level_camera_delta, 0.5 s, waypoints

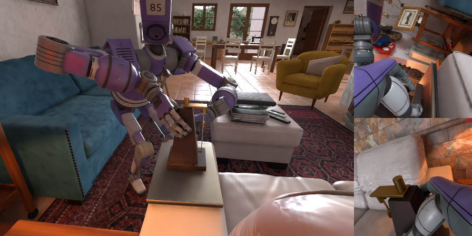R 37 277 564, 77 63 -9, -7 -6 -100, 87, tips 15 -4 124, 21 98 126, 4 98 125, -12 99 122. L 42 400 652, -27 71 -65, 90 42 9, 19, tips 15 -23 124, 15 -71 125, 6 -44 74, -10 -40 66. Camera 624, 1 41 91, 100 -1 0

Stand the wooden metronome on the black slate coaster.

R499515500500500501499t500501500i500500500m500499500r500499500 L500500500500500500499t500499500i500501500m500500500r500500500
